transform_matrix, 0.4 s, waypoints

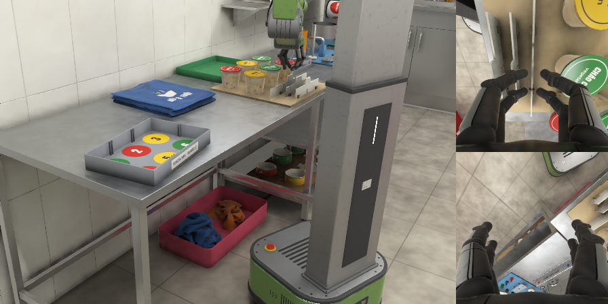R 297 -510 210, 0 0 -100, 40 91 0, 126, tips 18 -74 147, 18 74 147, -18 74 147, -18 -74 147. L 408 -167 112, 0 0 -100, 94 33 0, 19, tips 18 21 146, 18 -14 146, -18 -15 146, -18 16 146. Base. Camera -1074 1273 610, 73 -55 -40, -59 -81 2
right matrix: -0.915 0.404 -0.001 0.297 0.404 0.915 -0.001 -0.510 0.001 -0.001 -1.000 0.210; gripper: 0.126; thumb: 0.018 -0.074 0.147; index: 0.018 0.074 0.147; middle: -0.018 0.074 0.147; ring: -0.018 -0.074 0.147
left matrix: -0.329 0.944 -0.002 0.408 0.944 0.329 -0.001 -0.167 0.000 -0.002 -1.000 0.112; gripper: 0.019; thumb: 0.018 0.021 0.146; index: 0.018 -0.014 0.146; middle: -0.018 -0.015 0.146; ring: -0.018 0.016 0.146
base: 0.000 0.000 0.000

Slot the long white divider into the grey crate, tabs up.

right matrix: -0.915 0.404 -0.001 0.296 0.404 0.915 -0.001 -0.510 0.001 -0.001 -1.000 0.210
left matrix: -0.332 0.943 -0.002 0.408 0.943 0.332 -0.001 -0.167 0.000 -0.002 -1.000 0.112; gripper: 0.015; thumb: 0.018 0.017 0.147; index: 0.018 -0.015 0.146; middle: -0.018 -0.016 0.147; ring: -0.018 0.015 0.147
base: 0.001 0.000 0.000
